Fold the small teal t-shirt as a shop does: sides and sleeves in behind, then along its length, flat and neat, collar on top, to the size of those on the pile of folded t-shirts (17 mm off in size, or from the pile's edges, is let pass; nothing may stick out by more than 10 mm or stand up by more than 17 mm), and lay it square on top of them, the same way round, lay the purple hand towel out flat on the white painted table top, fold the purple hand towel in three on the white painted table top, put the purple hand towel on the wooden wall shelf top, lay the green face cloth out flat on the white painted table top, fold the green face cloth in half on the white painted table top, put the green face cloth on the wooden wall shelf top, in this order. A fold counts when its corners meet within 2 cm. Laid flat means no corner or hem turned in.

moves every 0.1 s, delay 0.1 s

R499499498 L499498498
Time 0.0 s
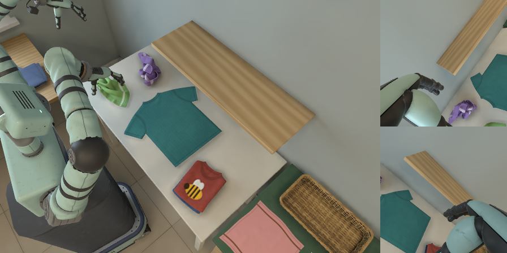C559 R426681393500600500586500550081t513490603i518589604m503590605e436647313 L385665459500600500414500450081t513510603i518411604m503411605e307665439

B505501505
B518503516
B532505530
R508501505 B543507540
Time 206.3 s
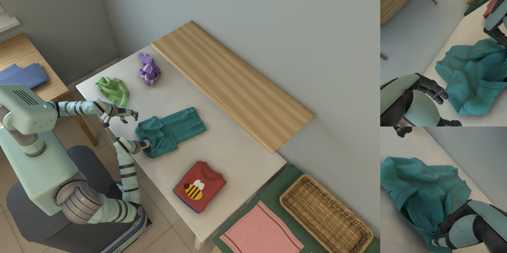C559 R441811394500600500582500558000t513532606i519543606m503541607e434793311 L420798432513599504406514469040t513487604i517435606m503434606e324782439

R498499498
R498500498m502485490
R498500498
R499500498
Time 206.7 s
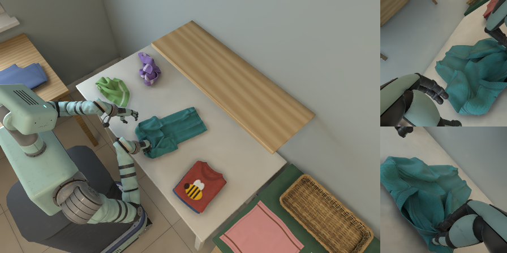C559 R441811394500600500582500558000t513533606i518543606m503540607e434793311 L420798432513599504406514469040t513487604i517435606m503434606e324782439

hold
R499499499
R499499499
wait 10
R498496498502500498500
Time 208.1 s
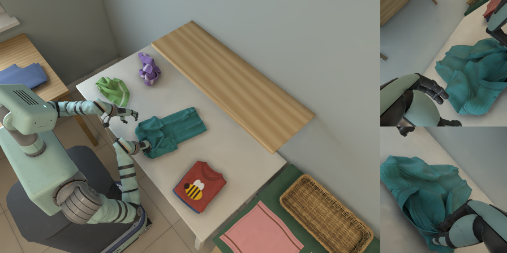C559 R440811394500600500582500558000t513533606i518543606m503540606e434793311 L420798432513599504406514469040t513487604i517435606m503434606e324782439

R495493497504500495500
R493492496506500491500
R491490496507500489500e505499493
R489491495508500488500
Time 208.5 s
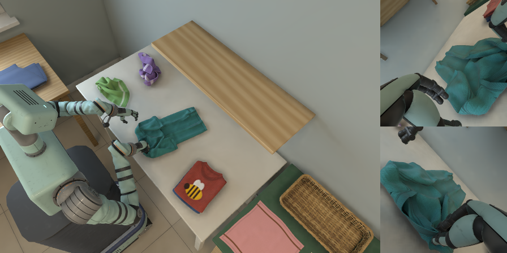C559 R438808393512599508581485557000t513533606i518543606m503540606e435793308 L420798432513599504406514469040t513487604i517435606m503434606e324782439

R488494495509500487500
R487497495509500487500
R487499494508500488500
R486500494508500489500
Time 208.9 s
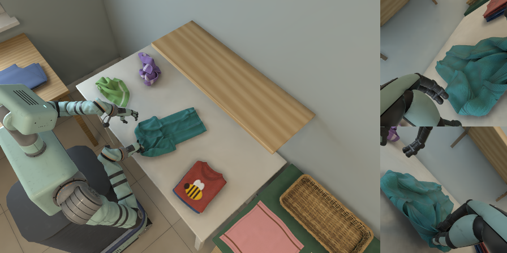C559 R433807391531593521576463554000t513533606i518543606m503540606e435793304 L420798432513599504406514469040t513487604i517435606m503434606e324782439

R486501494508500490500e501500496
R488501495506500491500t506540476
R491500496504500494500
R495500497502500497500
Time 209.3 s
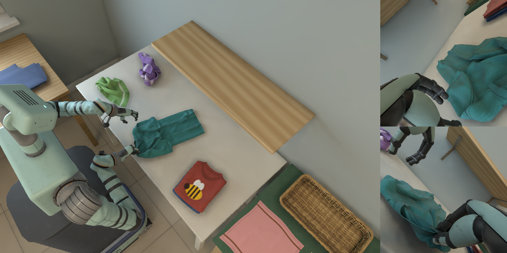C559 R429807390542586530570448549000t513533606i518543606m503540606e434793303 L420798432513599504406514469040t513487604i517435606m503434606e324782439

R498499498501500499500
R500499499
hold
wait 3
R503495500499499501500 L500498499500503500500
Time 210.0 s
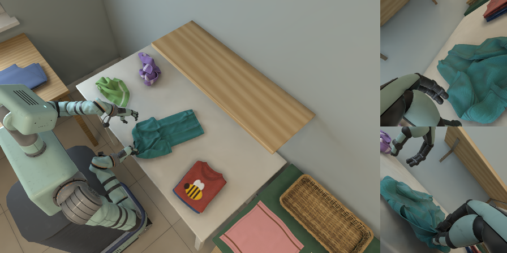C559 R428807389543585530569447549000t513533606i518543606m503540606e434793303 L420798432513599504406514469040t513487604i517435606m503434606e324782439

R506490501499498503500 L499498500500506500500
R509486503498497505500 L499498500500508501500
R512483504497496507500 L499498500500510501500
R513480504497496507500e513494504 L499497501500512501500
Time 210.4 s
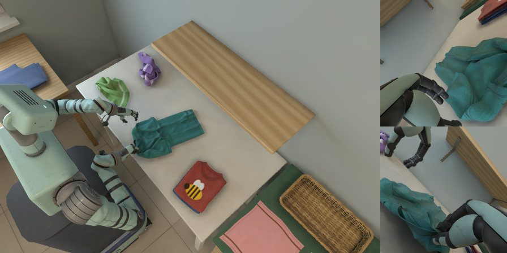C559 R431803391537588529571453553000t513533606i518543606m503540606e438792303 L420798432513599503403513478040t513487604i517435606m503434606e323779443

R514479504497496507500e513494506 L498497501500513502500
R514479504496496508500e511495506 L498498501500513502500
R514479504497495508500 L499498501500513501500
R513479503497493507500 L499497501500513501500
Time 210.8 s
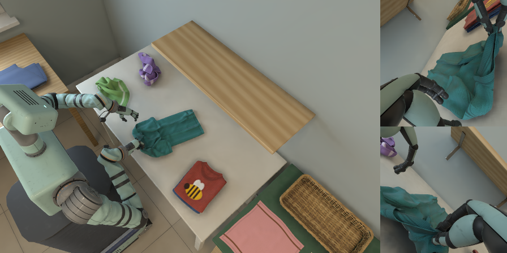C559 R437795393524593526572465560000t513533606i518543606m503540606e443789306 L419797433511599501401511497040t513487604i517435606m503434606e321773448

R514479503497491506500 L498497501500513502500
R514480503497491506500 L498497501500513502500
R512481503497491506500 L499498501500512502500
R510484502498493505500e516489504 L499498500500510501500
